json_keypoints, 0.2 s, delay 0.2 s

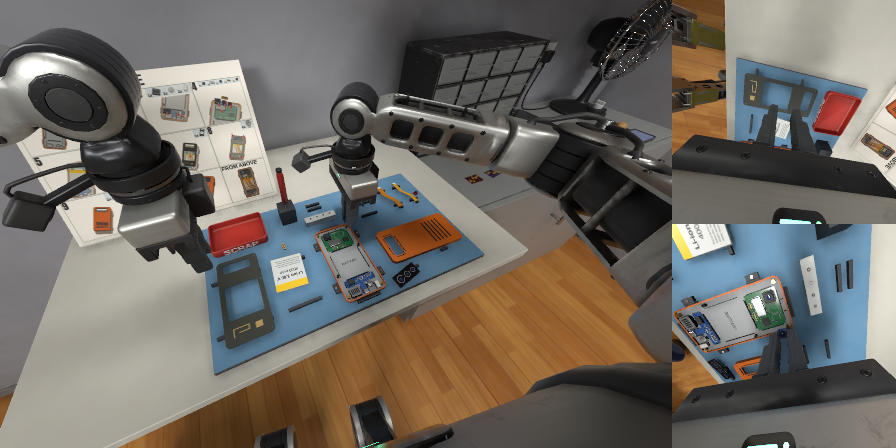R 446 -136 58, 0 0 -100, 100 8 0, 11. L 348 107 140, 0 0 -100, 99 15 0, 19. Base. Head -15 47. Camera 117 -20 410, 65 -17 -74, -26 -97 0
{"right": {"points": [445.9, -135.7, 177.5, 430.7, -136.9, 57.5, 461.9, -134.4, 57.6]}, "left": {"points": [347.7, 107.1, 259.6, 366.9, 110.2, 139.6, 328.6, 104.3, 139.6]}, "base": [0.0, 0.0, 0.000], "head": [-0.259, 0.828]}

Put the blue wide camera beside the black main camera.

{"right": {"points": [436.2, -108.9, 167.0, 421.6, -111.1, 47.0, 449.9, -106.5, 46.9]}, "left": {"points": [347.7, 107.2, 259.3, 366.9, 110.2, 139.4, 328.7, 104.3, 139.3]}, "base": [-0.1, -0.1, 0.000], "head": [-0.262, 0.828]}
